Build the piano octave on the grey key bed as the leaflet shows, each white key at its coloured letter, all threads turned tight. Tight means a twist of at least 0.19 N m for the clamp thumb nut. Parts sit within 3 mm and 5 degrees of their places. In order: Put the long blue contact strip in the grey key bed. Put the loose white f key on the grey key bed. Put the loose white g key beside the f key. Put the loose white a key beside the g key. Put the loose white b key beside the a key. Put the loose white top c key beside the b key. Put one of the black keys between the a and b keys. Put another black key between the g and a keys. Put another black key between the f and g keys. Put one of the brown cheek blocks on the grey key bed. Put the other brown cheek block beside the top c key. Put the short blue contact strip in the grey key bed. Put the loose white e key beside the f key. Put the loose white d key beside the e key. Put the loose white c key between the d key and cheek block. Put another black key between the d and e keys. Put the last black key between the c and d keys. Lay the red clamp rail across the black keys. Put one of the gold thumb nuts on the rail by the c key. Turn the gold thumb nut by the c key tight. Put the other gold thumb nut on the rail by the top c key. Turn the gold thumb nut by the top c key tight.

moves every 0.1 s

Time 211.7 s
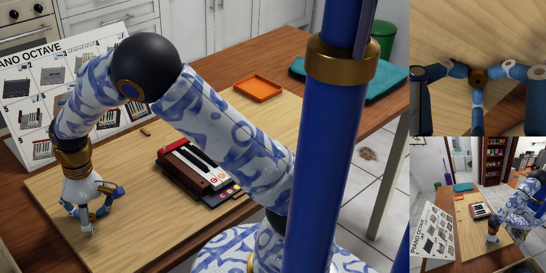C536 R432687425500600500424500435033t500476633i521512632m479512632e480569387

Rt500503500i498499500m502499500
Rt500505500i493496500m504498500
Rt500505500i491495500
Rt500504500i496498500m504498500
Rt500498500i501500500m504498500
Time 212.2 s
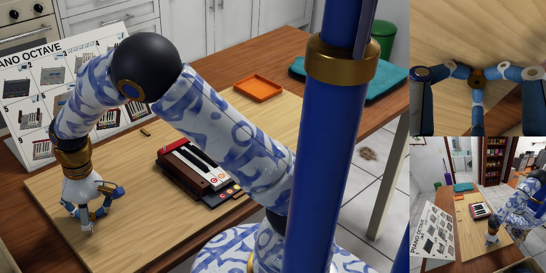C536 R432686425500600500424500435024t500480633i516509633m482510632e480569387

Rt500500499i498499498m502499499
Rt500501498i496497497m503498498
Ri496498498m501499498
Rt500502499m502499498
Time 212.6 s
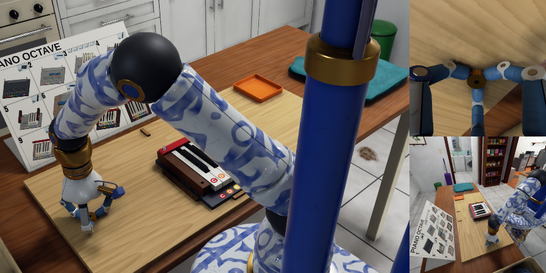C536 R432686425500600500424500435023t500479632i516509632m484509632e480569387

Rm502499499
hold
R500499500
R500495500
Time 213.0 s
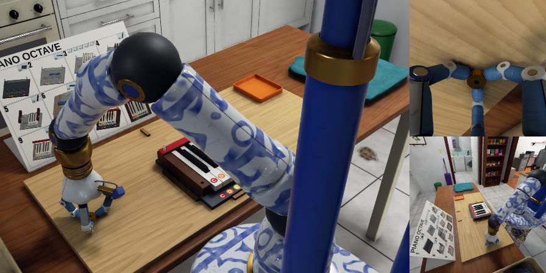C536 R432686425500600500424500435023t500479632i516509632m483510632e480569387

R501490501500499500500
R503484504500497500500
R506479508500493500500
R512475516500487500500
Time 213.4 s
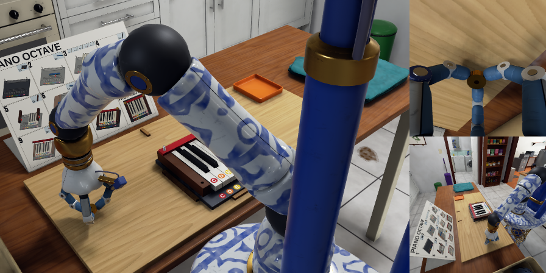C536 R433680427500600500428500431023t500479632i515509632m483510632e484566388

R519474525500481499500
R525477534500474499500
R529482540501468500500i497498499e519490519
R531487542501466500500t500502499m503498498
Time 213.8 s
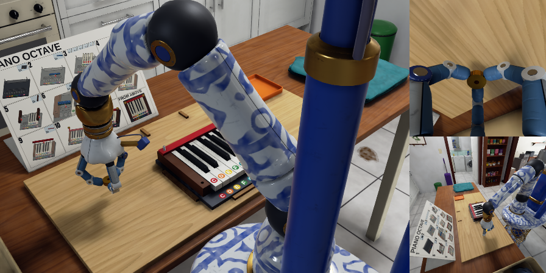C536 R444670441500600500459500409023t500479632i515509632m483509632e493560395

R532491543501466499500i496498498
R533494545501465499500
R532496544501464499500t500503499
R529497540501467499500
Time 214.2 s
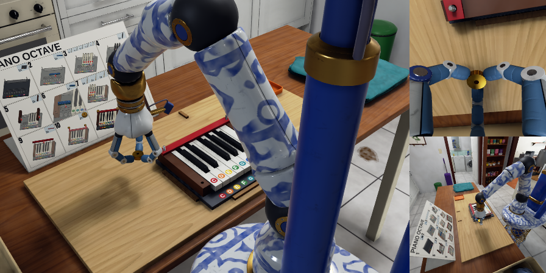C536 R459667460500600501512501401022t500479632i515509632m484509632e501559405

R527499536501471499500
R522503530501476499500e516501524
R517505523501482500500e525501530
R511506515501488500500e522502525
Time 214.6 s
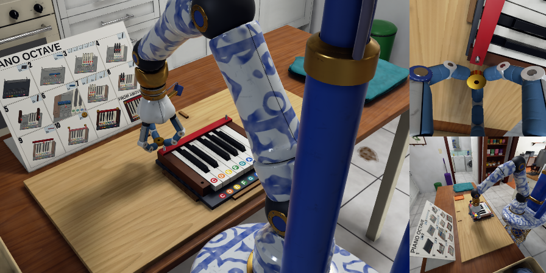C536 R469668472500600501547501412022t500480632i515509632m484509632e509559416

R506506508501494500500e513502515
R502504503501498500500t500502499i497498499m503499499e506501507
Rm502499499e502500502
R500499500
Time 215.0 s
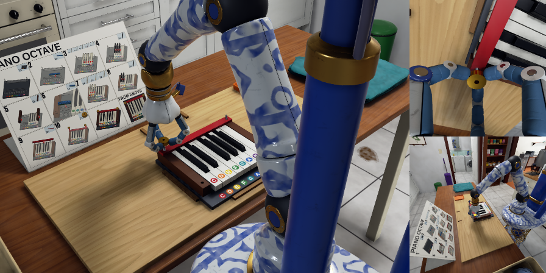C536 R471670475500600502552502415022t500480632i515509633m484509632e512560420

Ri497498498
hold
hold
R500501500
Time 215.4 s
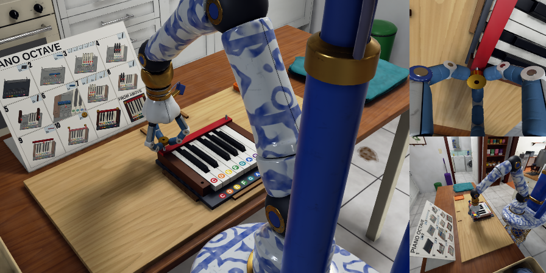C536 R471670475500600502552502415022t500480632i515509633m483509632e512560420

R500503500500499499500
R500505500
R499505500500500499500e501503506
R500505499e503503507
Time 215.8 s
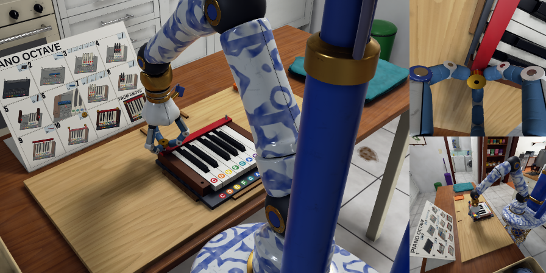C536 R471671475501600502553501415022t500480632i515509633m483509632e512561422

R501505500e503502505
R500504500e502502505
R500503500e502502505
R500502500
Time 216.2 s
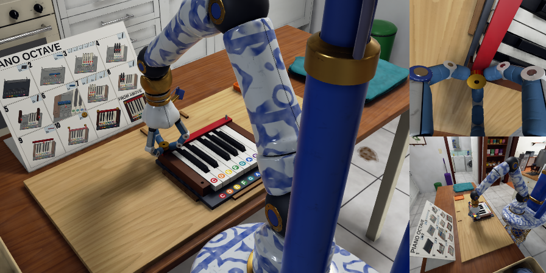C536 R471673475502600502552501415022t500480632i515509633m483509632e513562424

hold
hold
R499501499500524500500t500503498i494497496m504498498
R499502499500549500500t500506497i491495494m507496496
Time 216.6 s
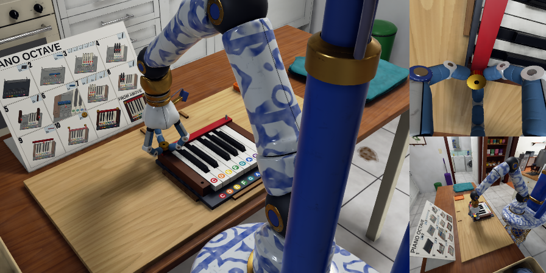C536 R471674475502600502529501404021t500480632i515508632m484509631e513562424

R498501499500558500500t500507496i489494493m509495495
R498501500500557500500t500508496m508495495
R498501500499557500500i489495493m508495496
R499500500499558500500i488495493
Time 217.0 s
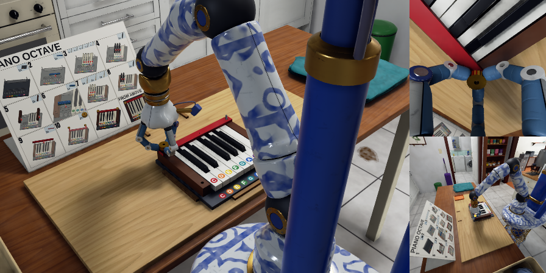C536 R470674475503600499445500416020t500480632i515507632m485509631e508563422

R499500501500558500500
R499501501500558500500e486503493
R499501501500558499500
R499501501500557499500
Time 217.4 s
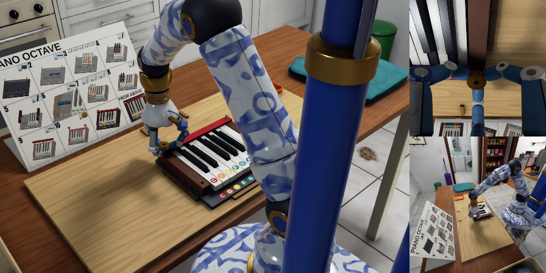C536 R470674475502600497402501479020t500480632i515508632m485509631e502564419

R500501501500557500500
R500501501499558500500
R500501501499558500500
R501501501500558500500
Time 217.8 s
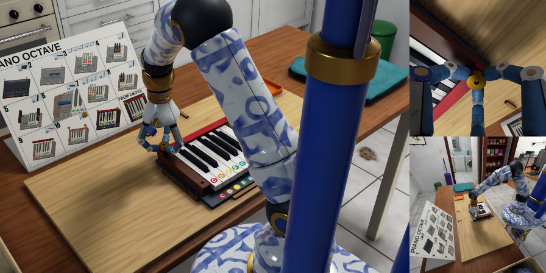C536 R470674475499600496422502562020t500480632i515508632m485509631e499564416

R501501501500558500500
R501501501500557500500i489496493m507494495e487504489
R501501500500557500500
R501501500499558499500
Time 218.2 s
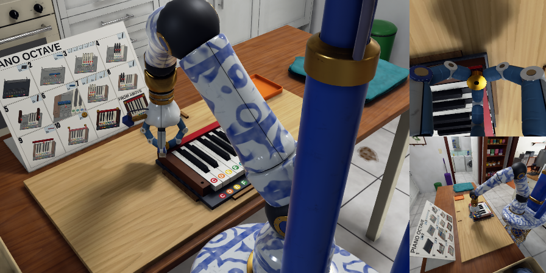C536 R470674475497600499509502600020t500481632i514509632m484509631e493565412

R502501500499558500500
R502501499500557500500
R502501499500558499500
R501501499500558499500e481510485
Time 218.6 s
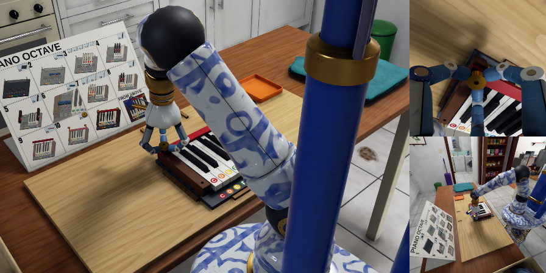C536 R471674475497600501583502556020t500481632i514509631m484509631e488568407

R501501498500557500500
R501501498500558500500
R500501498499558499500
R500501498499557499500t500505497i492496495m506496497
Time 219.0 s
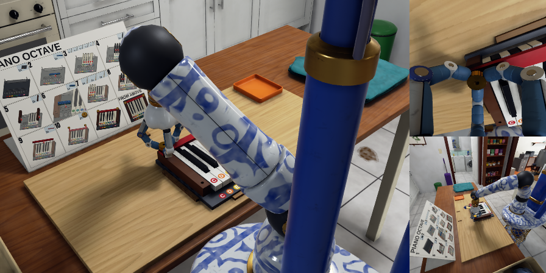C536 R471674475499600503596501471020t500481632i514509632m485509631e480573402

R500501498500557499500t500502499i497498499m502499499e480519487
R499501498500553499500t500499500i500501500m499500500
R499501498500533500500t500499500i501501500
R500502499500512500500t500498500m498500500
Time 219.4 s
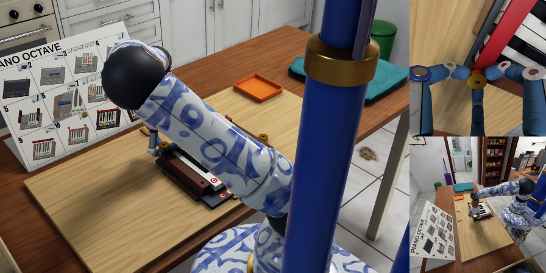C536 R471674475501600503562501422023t500479632i517509632m484509631e473579398

Rt500498500i501501499m498501500
Rt500497500i501502500m497502500
Ri502502500
Rt500499500i501502500
R500499500i502501500
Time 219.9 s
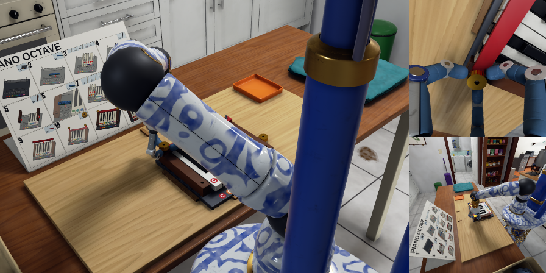C536 R471674475502600503561501421029t500476632i518511632m481511631e473580398

R500499500499492500500i502501500
R500497501498471500500m499501501
R500496502497453501500
R500497501498447501500e514486511
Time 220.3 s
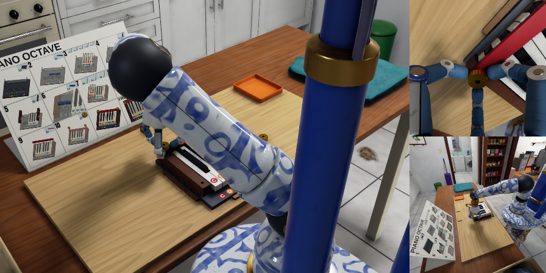C536 R471674475501600500587500451031t500476632i520512632m480511632e477576401

R500498500500446500500t500500501
R500500499500446500500
R501500500500447500500
R501499501500447501500
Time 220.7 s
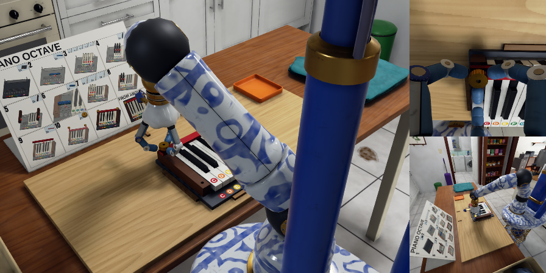C536 R471673475501600500595499530031t500476633i520512632m480512632e483571405

R500499500500446501500
R500500501500446500500e512494508
R500500501500446500500
R500500500500447500500
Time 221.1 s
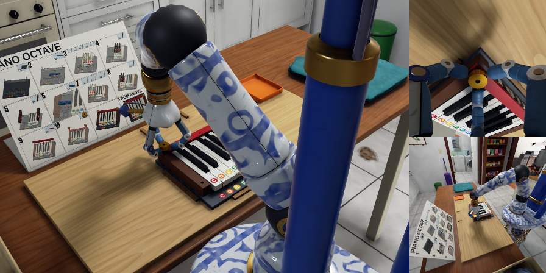C536 R471673475500600500542500591031t500476633i520512632m480512632e489567409

R500499500500446500500
R499499500500446500500
R500500501500446500500
R500500501499447500500
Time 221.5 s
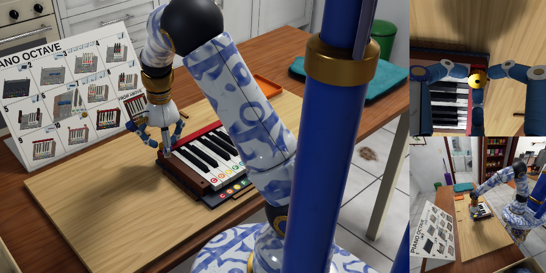C536 R471673475500600500462500592031t500476633i520512632m480512632e496564412

R499499500499447500500
R500499500500446500500
R500500500500446500500e509497506
R500500500500447500500
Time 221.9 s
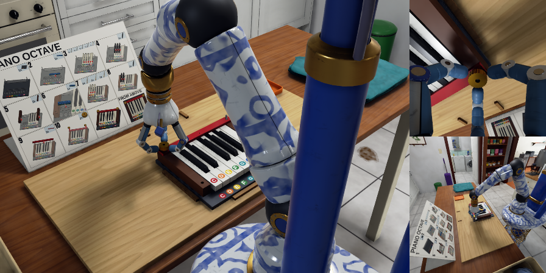C536 R470673475500600500406500535031t500476633i520512632m480512632e501563416

R499500500500447500500
R500500499500447500500
R500500499500446500500
R500500500500446500500
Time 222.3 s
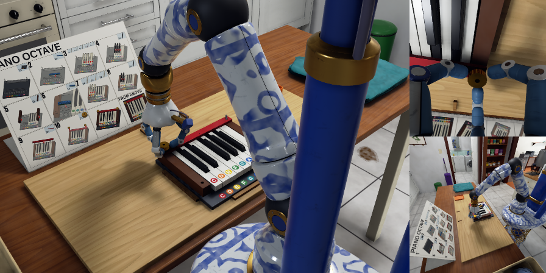C536 R470673475500600500411500455031t500476633i520512632m480512632e506562419

R500500500500447500500
R500500499499446500500e508500506
R501500499499446500500t500505500i497498501m503498501
R500500499500446501500i496498501m504498501
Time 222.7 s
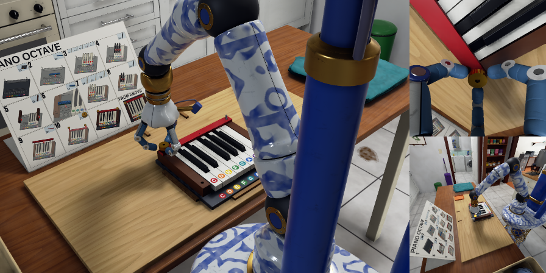C536 R470673475500600499473499404030t500477633i520512632m480511632e510562422

R500499500500447501500t500505499i496498500m504498500
R501499500500447500500t500499500i495497500m505497500
R501500500500455500500i499499499m505497499e513501510
R500500499500476500500t500500499i499498499m502499499
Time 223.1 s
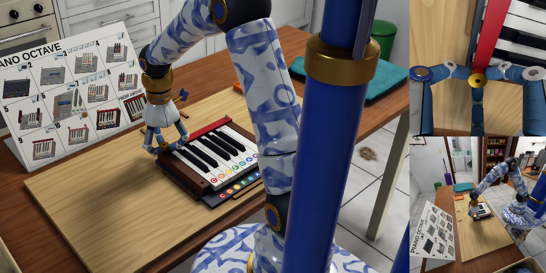C536 R470673475500600499541499409023t500479633i516510633m484509633e515562426

R500500500t500505497i495496496m505498496
Rt500508496i491494494m509496493
Rt500506497i492495495m507497495
R500499500500509500500
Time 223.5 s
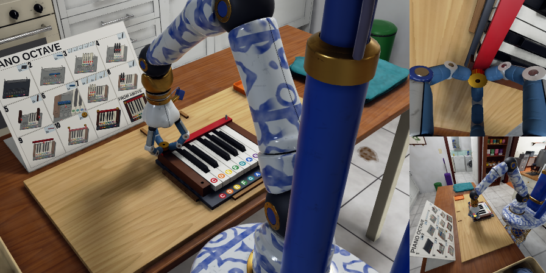C536 R470673475500600499552499415021t500481632i516510632m485508632e516562426

R500499500500532500500t500504498
R500499500500550500500
R500499501500556500500t500505497i491495494m507495495
R500499501500557500500t500506497i490495494m508495495
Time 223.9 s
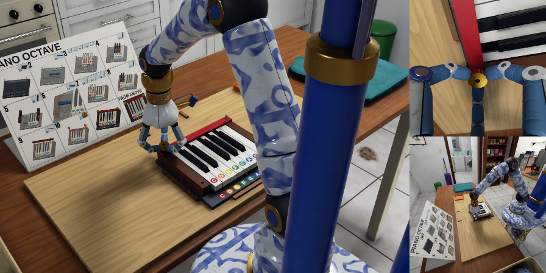C536 R470673475500600499490499400021t500481632i516509632m485509632e512562424

R500499500500558500500t500507496i489495493m509494494
R500499500500558500500
R500499500500557500500
R500499500500557500500
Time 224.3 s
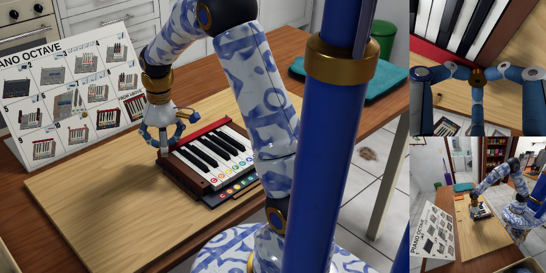C536 R470673475500600500417499445020t500481632i516510632m485508632e508562421

R500499500500557500500
R501499500500558500500e486502490
R501499500499558500500
R500499500499557500500
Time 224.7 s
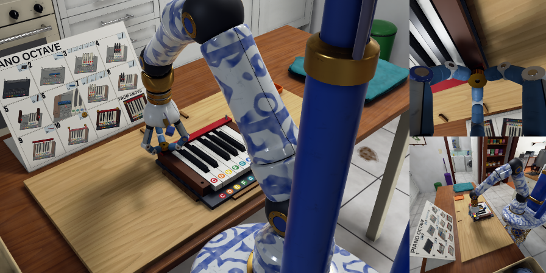C536 R470673475500600499404500530020t500481632i515510632m485508632e502563417

R500499500500557499500
R500499499500558499500
R500500499500558500500
R501500499500558500500
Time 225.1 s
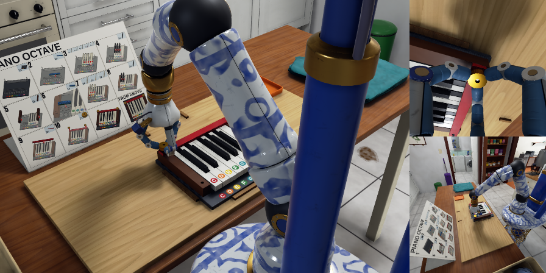C536 R471674475500600499462501593020t500481632i515510632m485508632e497564414

R500499499500557500500e486505489
R500499499500557500500
R500500499500557499500
R500500499500558499500
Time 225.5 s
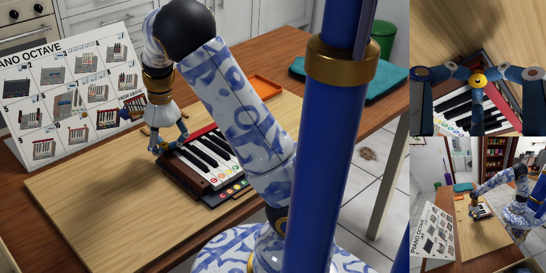C536 R471674475500600499547501588020t500481632i515510632m485508632e491566410

R500499499500557500500
R500499499500558500500
R499500499500558499500e482510489
R499500499500558499500
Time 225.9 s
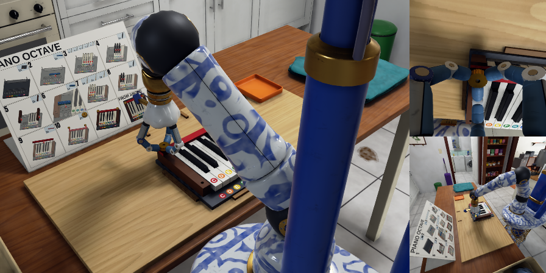C536 R471674475500600499598500519020t500481632i516510632m485508632e484570406

R499499499500557500500
R499499500500557500500t500504498i493497496m506496497
R499500500500558499500t500501500i498499500m501499500e482516490
R499500500500548499500t500499500i500501500m499500500
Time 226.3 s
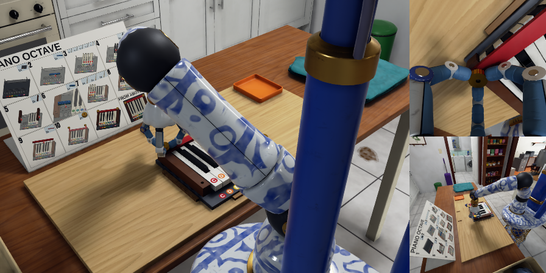C536 R470673475500600499578500437021t500481632i516510632m485509633e477575402

R500500500500526500500t500498500i501500500m499500500
Rt500498499i501501499m498501499
Rt500497499i501501499m497501499
Rt500497499i502502499m496502499
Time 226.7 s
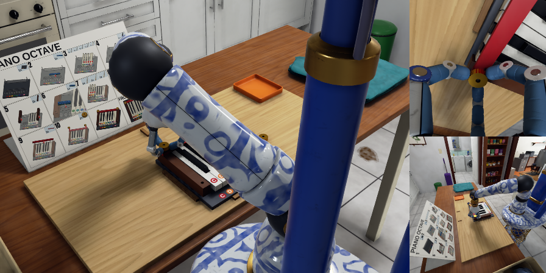C536 R470674475500600500561500421025t500479632i518511632m483510632e476577401

Rt500498500m497501500
Rm497501500
Rt500499501m498501501
R500499500500486500500i501500501
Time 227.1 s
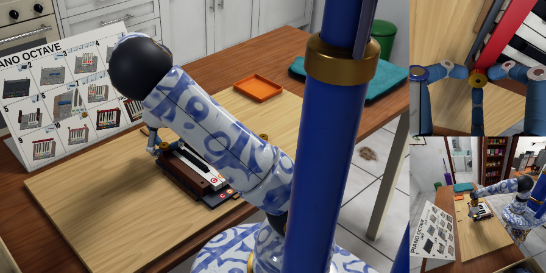C536 R470674475500600500561500421031t500476632i520513632m480511632e476577401

R500499500500464500500
R501499500500451500500
R501500500501447500500
R501500500501447500500e513490507
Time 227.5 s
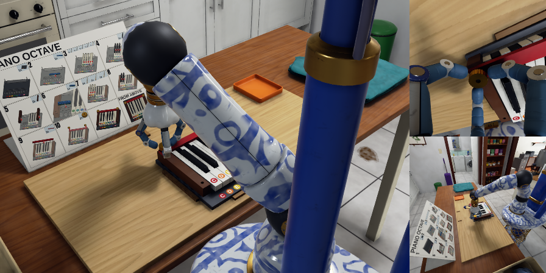C536 R471673475500600500599500486032t500476632i521513633m479512633e481572404

R501499500500446500500
R501499501500446500500
R500500501500446500500
R500500500500446500500
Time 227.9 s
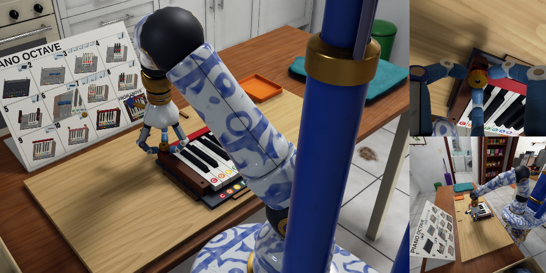C536 R471674475500600500584500555032t500476632i521513633m479512633e487568407

R500499500500446500500
R501499501499447500500
R500500501499446500500e511496509
R500500501500446501500
